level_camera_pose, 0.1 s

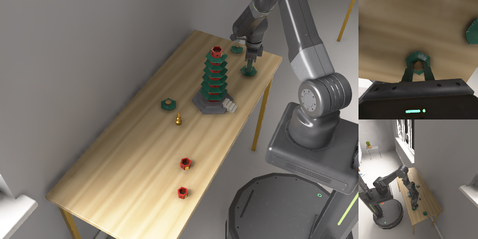R 313 1121 1334, 0 100 -1, 22 1 98, 25. Base. Camera 1852, 0 74 67, 100 0 0
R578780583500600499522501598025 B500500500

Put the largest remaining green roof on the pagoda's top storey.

R577775582500600499521501598017
